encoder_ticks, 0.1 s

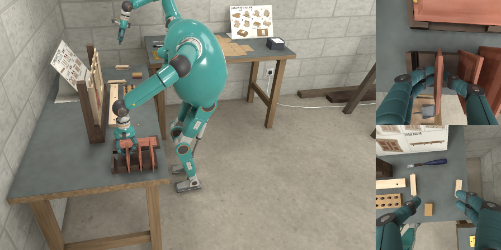R joints 45 119 -28 124 -76 63 -55, 404 -406 1023, 30 0 -95, -3 -100 -1, 68, tips 0 -43 145, 12 42 146, -12 42 146. L joints 82 98 -98 79 111 -60 -7, 409 602 838, 0 0 -100, -100 1 0, 10, tips 0 14 145, 12 -13 146, -12 -13 146. Torso joints 453. Base. Camera 352 1660 1703, -17 -80 -57, -98 20 1
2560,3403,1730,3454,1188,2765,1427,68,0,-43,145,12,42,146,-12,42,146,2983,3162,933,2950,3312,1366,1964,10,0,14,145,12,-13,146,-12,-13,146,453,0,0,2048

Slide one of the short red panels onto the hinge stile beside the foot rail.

2560,3404,1730,3454,1188,2765,1427,68,0,-43,145,12,42,146,-12,42,147,2985,3163,934,2951,3311,1363,1964,0,0,-13,130,12,9,136,-12,8,136,453,0,0,2048
